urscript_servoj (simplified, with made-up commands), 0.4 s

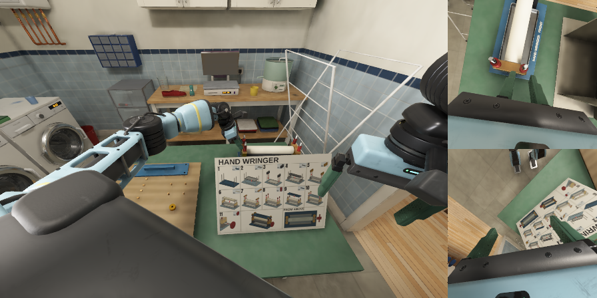R joints 101 30 -63 116 -76 114 -90, 346 -116 1193, 0 0 -100, 0 100 0, 110. L joints 91 30 -87 49 -73 63 -51, 661 230 982, 23 -43 -87, -89 -45 -1, 29. Torso joints 506. Base. Head 27 40. Camera 104 38 1441, 68 35 -64, 45 -89 0
right: servoj([1.7688, 0.5152, -1.0922, 2.0280, -1.3263, 1.9958, -1.5709])
right: rq_move(0)
left: servoj([1.5901, 0.5180, -1.5226, 0.8465, -1.2684, 1.0953, -0.8952])
left: rq_move(188)
set_torso([0.506])
set_base([0.000, 0.000, 0.0000])
set_head([0.4713, 0.6973])

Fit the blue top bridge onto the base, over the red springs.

right: servoj([1.7738, 0.5145, -1.0898, 2.0294, -1.3235, 1.9980, -1.5676])
left: servoj([1.6157, 0.7044, -1.6093, 1.0027, -1.3003, 1.1470, -0.8740])
left: rq_move(181)
set_torso([0.505])
set_base([0.000, 0.000, 0.0005])
